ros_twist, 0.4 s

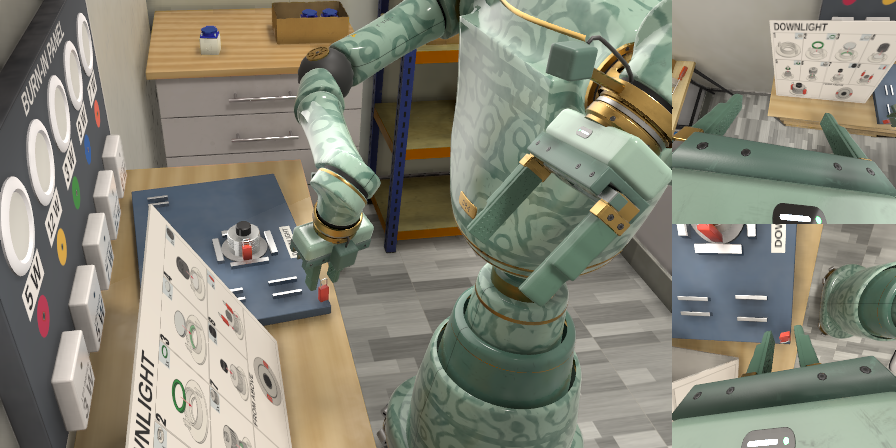R 422 55 61, 6 -25 -97, -97 -25 0, 29. L 390 454 401, 67 7 -74, -17 -95 -25, 110. Base. Camera 658 810 722, -26 -77 -58, -95 30 3

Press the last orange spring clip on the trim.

right_twist: {linear: {x: 0.001, y: 0.001, z: -0.001}, angular: {x: 0.00, y: 0.00, z: 0.00}}
right_gripper: {position: 0.009}
left_twist: {linear: {x: 0.000, y: 0.000, z: 0.000}, angular: {x: 0.00, y: 0.00, z: 0.00}}
left_gripper: {position: 0.110}
cmd_vel: {linear: {x: 0.000, y: 0.000}, angular: {z: 0.000}}
